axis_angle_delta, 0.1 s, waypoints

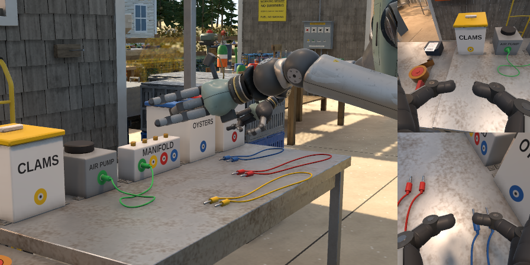R 547 -468 915, 52 57 -63, 79 -60 11, 22, tips 0 -21 129, 23 101 131, 0 19 131, -23 101 131. L 576 386 1101, 90 -20 -39, -27 -95 -15, 22, tips 0 21 129, 23 -99 132, 0 -19 131, -23 -100 131. Base. Camera 259 1617 1286, 21 -96 -17, -98 -21 0

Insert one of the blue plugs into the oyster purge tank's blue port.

right position: 0.6 -3.7 -3.4; rotation: -0.87 0.39 -0.31 4.1; gripper: 2.3; thumb: 0.0 0.0 -0.1; index: 0.0 0.2 -0.2; middle: 0.0 0.1 0.0; ring: 0.0 0.2 -0.2
left position: 0.0 0.1 0.0; rotation: -0.16 0.57 0.81 0.9; thumb: 0.0 0.0 0.0; index: 0.0 -0.4 -0.4; middle: 0.0 -0.1 0.0; ring: 0.0 -0.2 -0.2
base: 0.0 0.1 0.0
